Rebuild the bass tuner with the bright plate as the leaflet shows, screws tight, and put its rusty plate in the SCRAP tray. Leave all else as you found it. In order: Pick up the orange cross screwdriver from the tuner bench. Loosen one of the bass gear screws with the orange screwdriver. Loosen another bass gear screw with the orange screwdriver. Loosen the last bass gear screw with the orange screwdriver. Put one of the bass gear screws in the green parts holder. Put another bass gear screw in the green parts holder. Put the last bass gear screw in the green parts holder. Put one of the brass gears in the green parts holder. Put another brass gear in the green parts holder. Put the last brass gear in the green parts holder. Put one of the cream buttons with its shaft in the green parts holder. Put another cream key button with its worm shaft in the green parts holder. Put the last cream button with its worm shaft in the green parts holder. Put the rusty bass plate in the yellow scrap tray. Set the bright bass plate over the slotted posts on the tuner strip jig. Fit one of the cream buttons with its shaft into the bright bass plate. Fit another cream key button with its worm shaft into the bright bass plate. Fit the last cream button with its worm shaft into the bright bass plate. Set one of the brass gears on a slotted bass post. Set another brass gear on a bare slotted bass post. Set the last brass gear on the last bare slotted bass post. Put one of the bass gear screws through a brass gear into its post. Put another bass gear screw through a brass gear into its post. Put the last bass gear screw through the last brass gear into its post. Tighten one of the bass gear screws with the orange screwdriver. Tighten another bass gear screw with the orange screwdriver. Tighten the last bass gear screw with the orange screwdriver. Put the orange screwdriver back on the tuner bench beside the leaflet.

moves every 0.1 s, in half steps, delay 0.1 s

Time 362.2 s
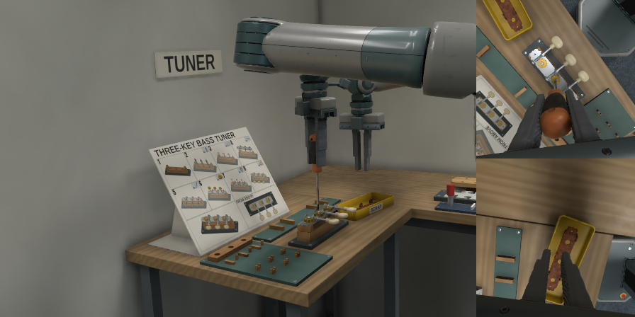C510 R591586644500600500581500442018e673510665 L547567582500600500550500413033e512490504

L502498496500348500500
L502498496500348500500e506482505
L502498496500348500500
L502496496500348500500
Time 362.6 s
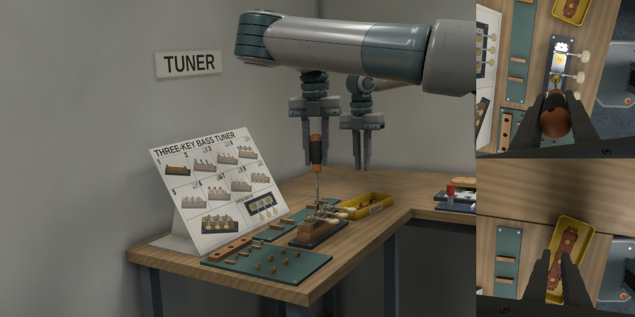C510 R591586644500600500581500442018e673510665 L547567582500600500598500480033e513487505

L502498496500348500500e509476506
L502498499500348500500
L502498499500348500500
L503496498500356500500
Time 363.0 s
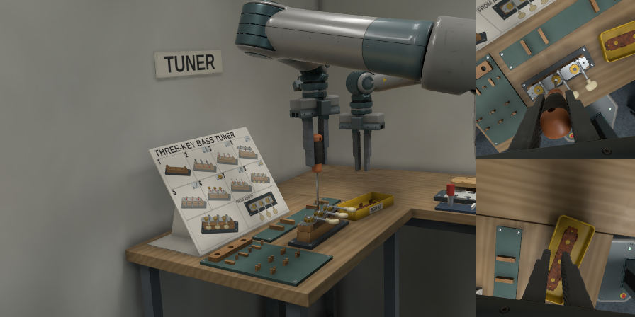C510 R591586644500600500581500442018e673510665 L547567582500600499579501561033e514483505

L502498496502370499500e508478504
L500502497502404499500
L499508496502442499500
L500510497
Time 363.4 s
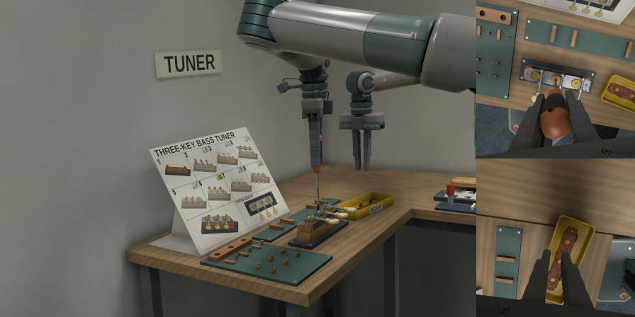C510 R591586644500600500581500442018e673510665 L547567582501600500524500597033e515479505

hold
hold
hold
L502502496500548500500
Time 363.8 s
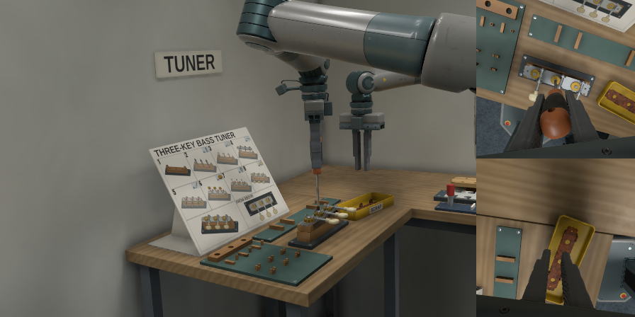C510 R591586644500600500581500442018e673510665 L547568582501600500517500599033e515479505

L502502496500596500500
L501502494500636500500e494530502
L499502496500652500500
L499502496501656502500
